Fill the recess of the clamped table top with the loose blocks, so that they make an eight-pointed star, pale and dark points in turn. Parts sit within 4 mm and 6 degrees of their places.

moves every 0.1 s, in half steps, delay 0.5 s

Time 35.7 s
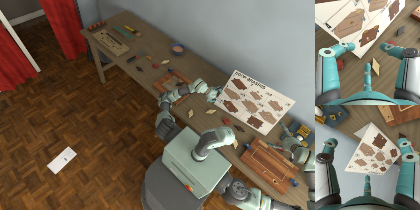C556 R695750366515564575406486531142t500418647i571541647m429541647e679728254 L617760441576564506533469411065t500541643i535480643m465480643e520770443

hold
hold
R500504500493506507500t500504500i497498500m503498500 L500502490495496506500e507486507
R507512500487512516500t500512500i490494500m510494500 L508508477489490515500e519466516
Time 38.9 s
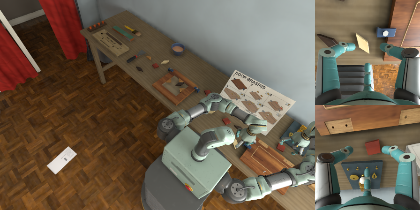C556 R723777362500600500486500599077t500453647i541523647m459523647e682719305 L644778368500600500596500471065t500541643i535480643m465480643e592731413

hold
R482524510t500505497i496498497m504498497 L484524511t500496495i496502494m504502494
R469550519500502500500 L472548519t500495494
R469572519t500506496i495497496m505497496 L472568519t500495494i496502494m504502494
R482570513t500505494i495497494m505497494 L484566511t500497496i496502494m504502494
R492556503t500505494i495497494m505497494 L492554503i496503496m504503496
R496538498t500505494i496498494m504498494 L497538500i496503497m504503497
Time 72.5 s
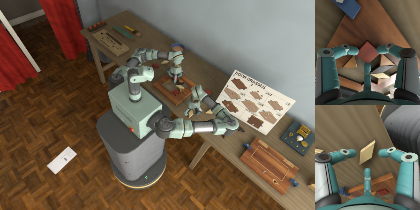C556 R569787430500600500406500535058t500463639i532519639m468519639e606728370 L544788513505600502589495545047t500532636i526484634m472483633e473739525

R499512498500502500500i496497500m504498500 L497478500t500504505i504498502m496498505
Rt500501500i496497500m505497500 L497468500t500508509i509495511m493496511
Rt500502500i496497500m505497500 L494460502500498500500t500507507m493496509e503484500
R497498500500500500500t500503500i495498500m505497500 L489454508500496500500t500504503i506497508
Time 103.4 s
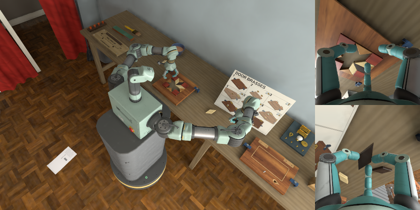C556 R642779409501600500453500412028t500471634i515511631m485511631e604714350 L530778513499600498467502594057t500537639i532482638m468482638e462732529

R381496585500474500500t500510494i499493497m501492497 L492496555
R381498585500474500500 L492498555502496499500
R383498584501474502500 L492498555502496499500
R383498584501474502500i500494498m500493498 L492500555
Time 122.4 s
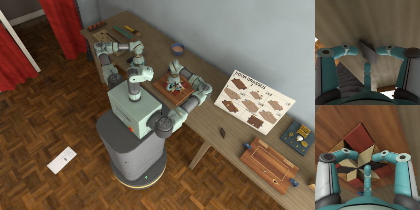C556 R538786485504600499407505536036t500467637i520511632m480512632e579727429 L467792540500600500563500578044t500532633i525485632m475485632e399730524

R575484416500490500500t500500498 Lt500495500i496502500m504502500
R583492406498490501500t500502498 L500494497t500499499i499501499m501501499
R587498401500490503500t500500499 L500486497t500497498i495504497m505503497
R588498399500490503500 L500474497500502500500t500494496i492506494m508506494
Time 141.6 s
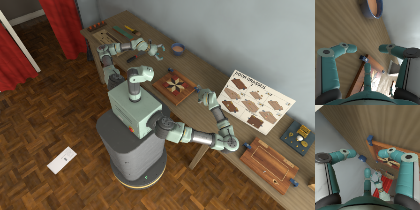C556 R589762456507566574402517495057t500463638i531518638m468519638e604737346 L515762556572562530550423539057t500537638i531482638m469482638e404737525

hold
hold
hold
hold
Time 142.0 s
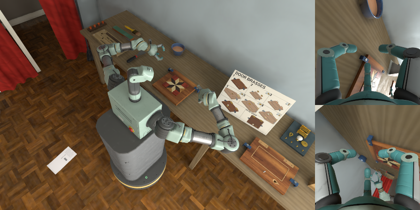C556 R589762456507566574402517495057t500463638i531518638m468519638e604737346 L515762556572562530550423539057t500537638i531482638m469482638e404737525

done
